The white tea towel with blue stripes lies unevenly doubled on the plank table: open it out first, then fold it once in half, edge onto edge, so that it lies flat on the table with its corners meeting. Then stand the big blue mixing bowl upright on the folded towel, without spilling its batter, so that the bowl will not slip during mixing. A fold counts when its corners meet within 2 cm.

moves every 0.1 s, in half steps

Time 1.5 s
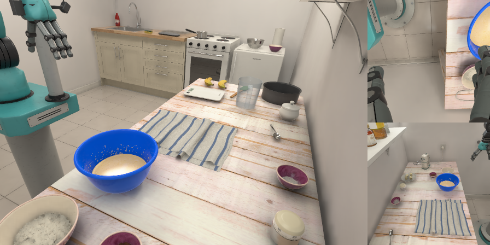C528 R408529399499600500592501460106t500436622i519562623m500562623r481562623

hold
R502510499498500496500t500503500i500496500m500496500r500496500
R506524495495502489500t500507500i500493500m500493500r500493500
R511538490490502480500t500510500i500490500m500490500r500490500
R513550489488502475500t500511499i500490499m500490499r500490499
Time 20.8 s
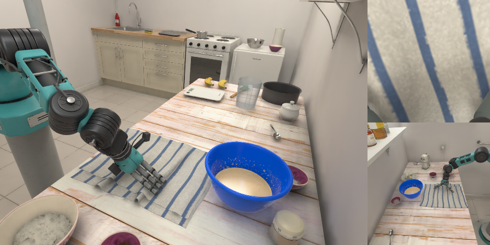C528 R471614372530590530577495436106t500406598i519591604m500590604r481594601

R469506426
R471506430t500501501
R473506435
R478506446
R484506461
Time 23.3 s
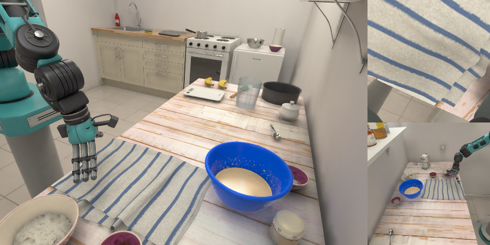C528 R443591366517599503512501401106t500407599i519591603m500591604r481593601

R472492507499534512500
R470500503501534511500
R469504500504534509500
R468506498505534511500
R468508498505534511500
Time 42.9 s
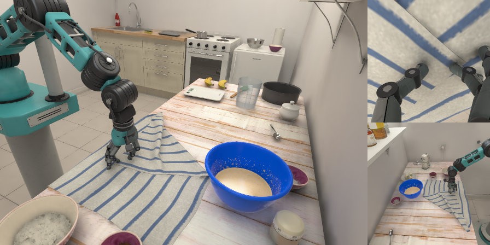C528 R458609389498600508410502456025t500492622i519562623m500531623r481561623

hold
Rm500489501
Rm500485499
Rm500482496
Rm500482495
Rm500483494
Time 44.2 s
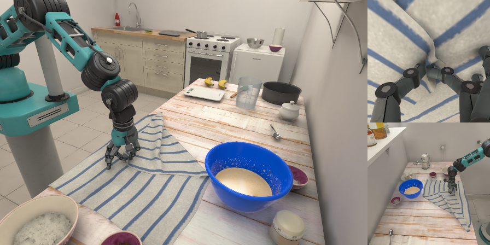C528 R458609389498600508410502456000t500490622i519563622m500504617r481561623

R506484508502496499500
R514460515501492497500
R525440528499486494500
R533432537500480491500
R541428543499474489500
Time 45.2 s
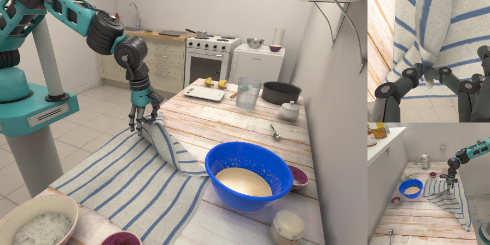C528 R476581406519597515438523425000t500488623i519562623m500501617r481561623

R536462525508476476500
R538462524510474475500
R538466524509476473500
R539470526505476473500
R541476525502478472500
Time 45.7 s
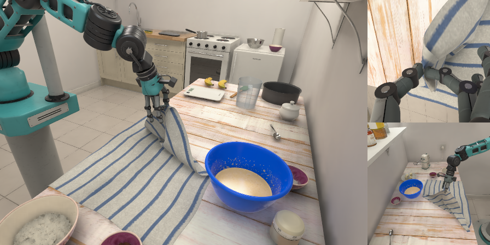C528 R488571413537589527465540415000t500488623i519562623m500501617r481561623

R542486522500480471500
R541490520496480469500
R539492521494480469500
R539492521494482469500
R540492523494482469500
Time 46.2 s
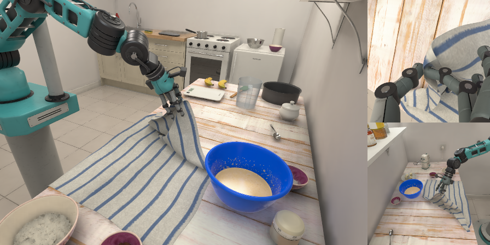C528 R499568419555577532494542409000t500488623i519562623m500501616r481561623

R542492522493482468500
R544498521493482468500
R543508519492484469500
R545514520489486468500
R547518519489488468500
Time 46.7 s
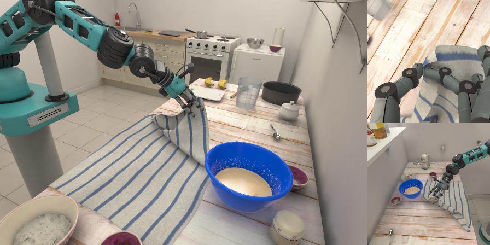C528 R512569424571561535520531407000t500488623i519562623m500501616r481561623

R547520519489488468500
R547522519489488468500
R547526519489488468500
R546544518489490468500
R545564514489492468500
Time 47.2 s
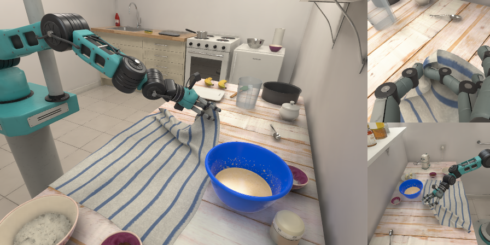C528 R526578429583542538537511408000t500488623i519562623m500501616r481561623

R541580511489494472500
R536586509491496478500
R527582509497498484500
R518572509500498491500
R512554507
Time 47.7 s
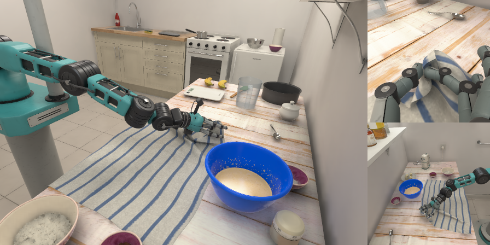C528 R534600432587531539541500409000t500488623i519562623m500501616r481561623

R509536505501500497500
R502524504
hold
hold
R500500500
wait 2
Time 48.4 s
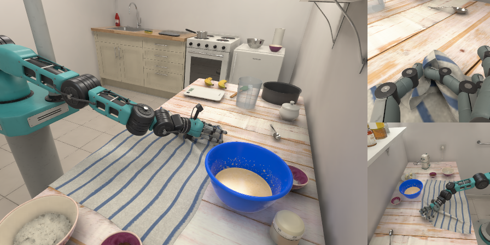C528 R534604432587530539541500409000t500488623i519562623m500501616r481561623

R498478496501500502500
R492452493500500504500
R486430489499502507500
R480424485497504508500
R478420477492506511500
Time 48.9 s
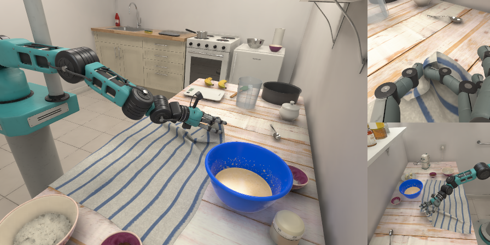C528 R531590430587533537539501408000t500488623i519562623m500501616r481561623

R478420468489508514500
R478420464487512515500
R477420462485512514500
R476420460483512515500
R476426454483512515500
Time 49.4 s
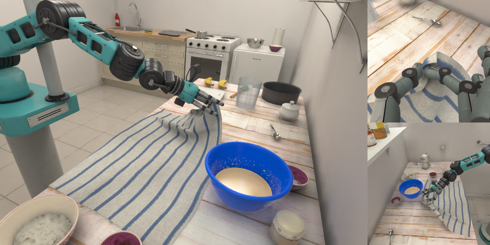C528 R524568420584549523530494405000t500488623i519562623m500501616r481561623

R475436448481514516500
R474444437477516516500
R474452433476516514500
R474456428476516514500
R473468424478516515500
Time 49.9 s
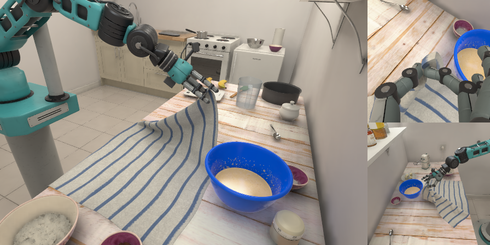C528 R517553402578563500518477404000t500488623i519562623m500501616r481561623

R472478423479514512500
R470484419481512511500
R469490417481512511500
R472502418483510510500
R472512418485508510500
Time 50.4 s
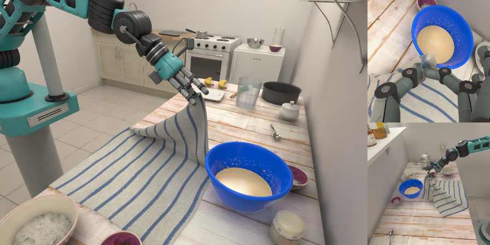C528 R508550380569569480511462408000t500488623i519562623m500501616r481561623

R471522416485506510500
R473526422486504509500
R476526427488504508500
R478524435490504507500
R483518451492502506500
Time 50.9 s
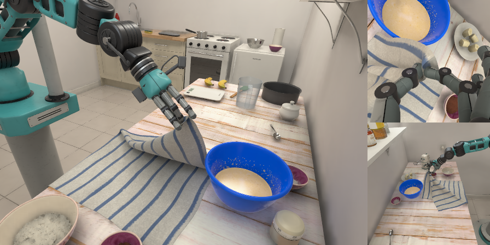C528 R500557359562572469511453412000t500488623i519562623m500501616r481561623

R487514464494502505500
R493508481
R499502494498500501500
hold
hold
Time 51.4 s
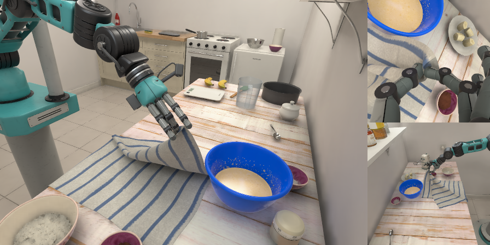C528 R498558354560572466511450414000t500488623i519562623m500501616r481561623

hold
hold
hold
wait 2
R495516485496500500500
R490532469492500502500
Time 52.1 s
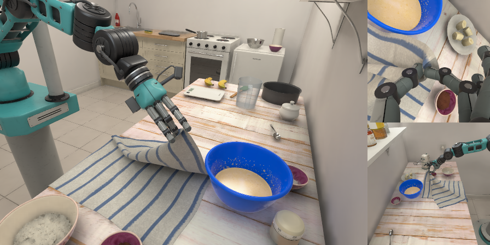C528 R497561351560572464511448415000t500488623i519562623m500501616r481561623

R486546458490498503500
R483552451488498503500
R483558446488500503500
R485558450487500502500
R486564453486500502500
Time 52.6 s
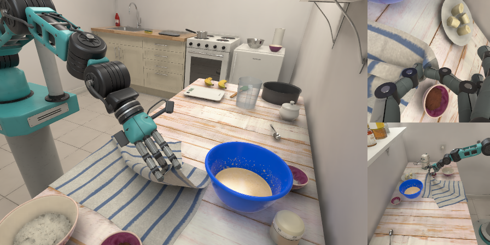C528 R493576338558569457514440422000t500488623i519562623m500501616r481561623

R490568460487500504500
R492572466487498504500
R492574469487498504500
R493568477488500503500
R498562486490500503500
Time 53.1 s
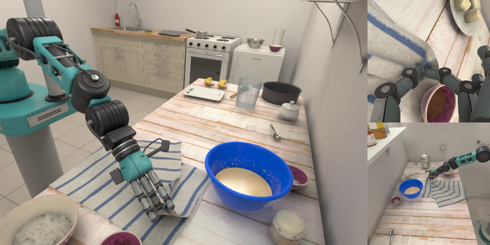C528 R491595329556566450517432429000t500488623i519562623m500501616r481561623

R500552491
R499536494496500502500
R498520496
hold
hold
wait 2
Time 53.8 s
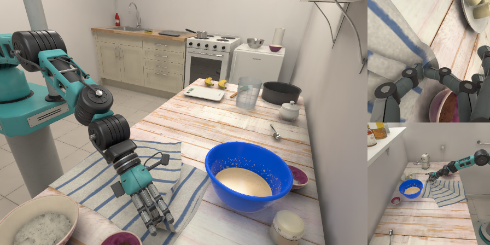C528 R490602328555565448518430431000t500488623i519562623m500501616r481561623

Ri500510496m500515507r500511495
Ri500513494m500517507r500514493
Ri500512494m500517507
Ri500509495m500518504r500509495
Rm500519503
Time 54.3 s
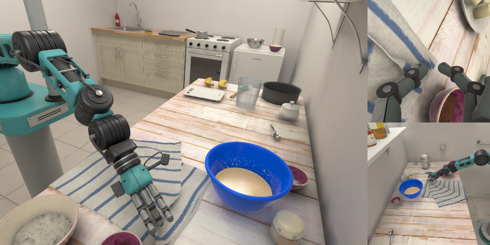C528 R490602328555565448518430431014t500491622i519575617m500520624r481576616

Rm500519502
Rm500517500
Rm500515499
Rm500513498
hold
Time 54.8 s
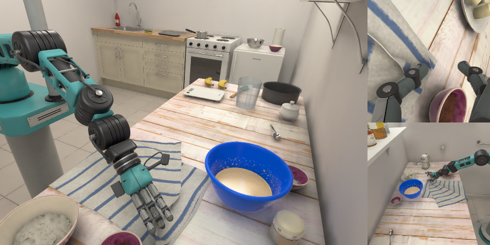C528 R490602328555565448518430431037t500492622i519577615m500543624r481578615

hold
R496476506
R493454512501500502500
R487444524502492508500
R480448536503484516500
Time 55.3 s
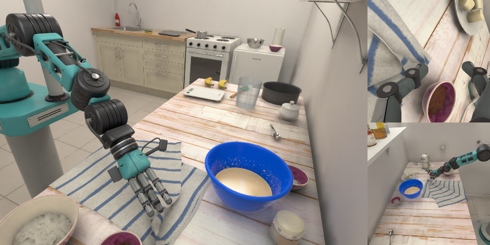C528 R488592333554568451524432431040t500492622i519577615m500547624r481578615

R476456543505480520500
R475468545507478523500
R473470546508474525500
R475472545508474525500
R475472545506476526500
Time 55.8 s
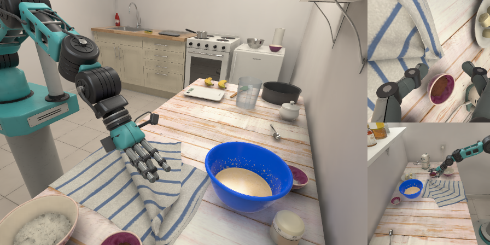C528 R481584346547582468554445436040t500492622i519577615m500547624r481578615

R476474547505474524500
R476476547507474523500
R479478548507474523500
R489488552506472522500
R496500557506470517500
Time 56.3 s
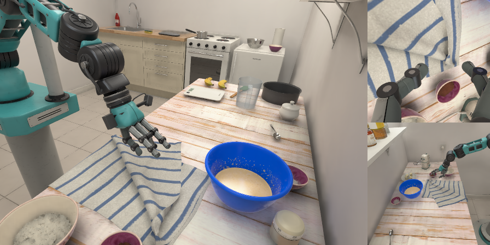C528 R476579360535592484579462451040t500492622i519577615m500547624r481578615

R502508559505468515500
R504508558504468513500
R505510557504466513500
R505512557504466513500
R504512560505468515500
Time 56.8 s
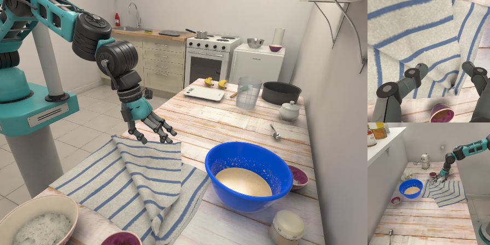C528 R477581377525597497594475478040t500492622i519577615m500547624r481578615

R504510558505468515500
R504510560504468513500
R506512559506468513500
R511514559505466511500
R514520557504466509500
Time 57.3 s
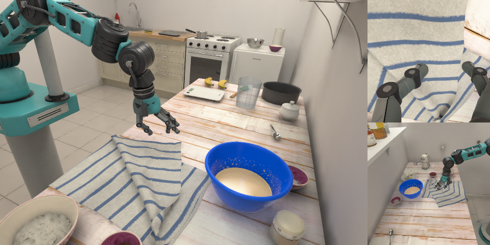C528 R479585394512599508599487508040t500492622i519577615m500547624r481578615

R520528559503466507500
R525532557503466507500
R524530550504470505500
R521526543504474503500
R516520534503480501500
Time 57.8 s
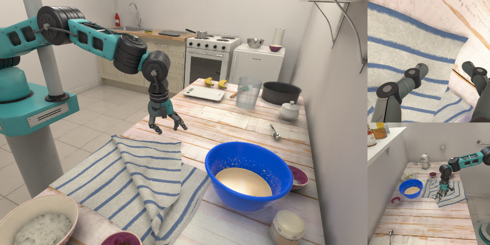C528 R486593407504599514593491536040t500492622i519577615m500547624r481578615

R512514525501486502500
R506506513501492502500
R502502504
hold
hold
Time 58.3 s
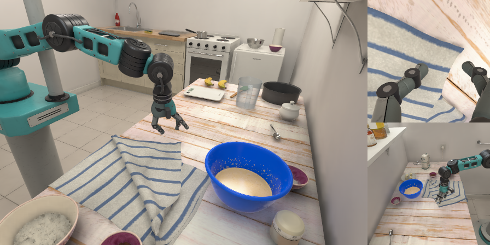C528 R487594410503599514591492540040t500492622i519577615m500547624r481578615

R504524500497502504500
R511548499497504508500
R512560501497504508500
R505558497496504506500
R503548501
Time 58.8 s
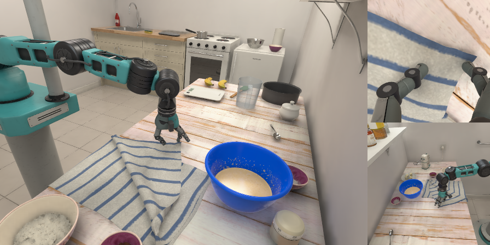C528 R488607409497599512593498538040t500492622i519577615m500547624r481578615

R503536501498500501500
R503518501
R500510500
Rt500499501
Rt500498502
Rt500497502
Rt500496503
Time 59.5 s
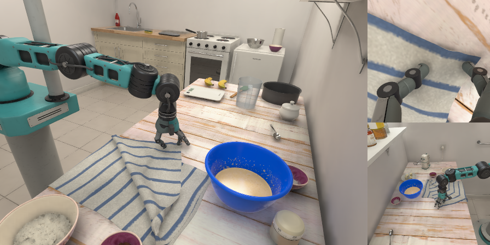C528 R489609409497599511592499538040t500493622i519577615m500547624r481578615

Rt500495503
Rt500494503
Rt500493502
hold
Rt500493502
Rt500492502
R490510498503500501500
R478508495504500503500
R476508496503500505500t500492503
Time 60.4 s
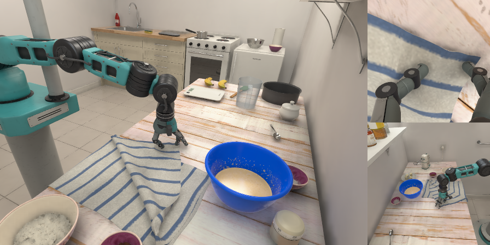C528 R486609409496599512592499538041t500491621i519577615m500547624r481578615

R485508496501500506500
Rt500494503
R496508500t500495503
Rt500496503
Rt500497503
hold
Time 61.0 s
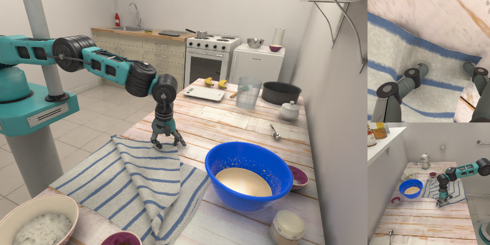C528 R485609409494599512592501538041t500492622i519577615m500548623r481578615

R496508500500498504500
R493508499499498507500
Rt500495501
hold
Rt500494499
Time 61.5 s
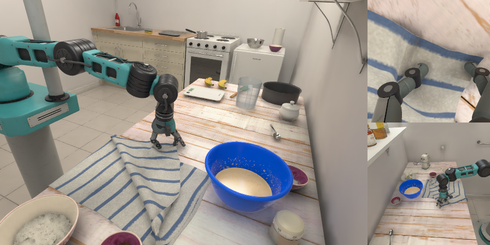C528 R485609408492599512592503539043t500492622i519577615m500549623r481578615

hold
Rt500497499
Rt500501500
Rt500503500
hold
hold
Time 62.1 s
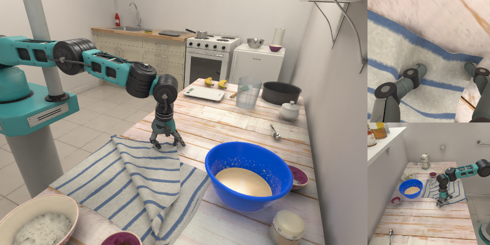C528 R485609408492599512592503539044t500491622i519577615m500549623r481578615

Rt500502500
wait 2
Rm500487500
Rm500481501
Rm500481501
Rm500481500
R494508501m500481499
Rm500481498
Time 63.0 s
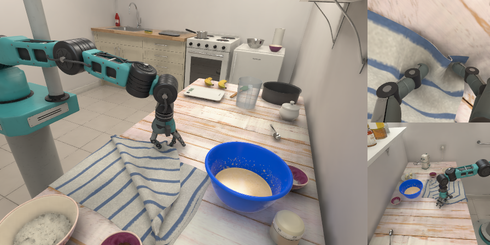C528 R485609408492599512592503539026t500492622i519577615m500532622r481578615

Rm500482496
Rm500483495
Rt500498501m500484495
Rt500496502m500487496
Rt500495503m500488497
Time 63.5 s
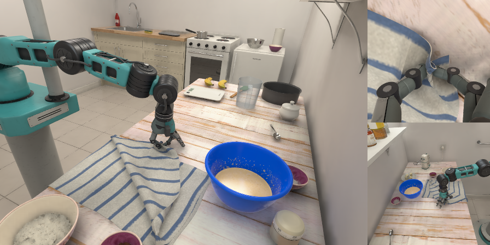C528 R484609408491599512592504539001t500493621i519577615m500509617r481578615

Rt500494503m500488496
Rt500493504m500488496
Rm500487494
hold
Rt500496501
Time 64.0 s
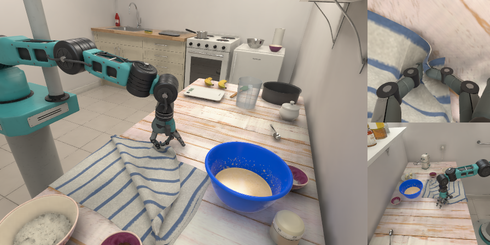C528 R484609408491599511592504539000t500490623i519577615m500503617r481578615

R497508499t500499500
R495490498t500501498
R494466496t500504497
R504440494498500496500
R510428489497500495500t500505498
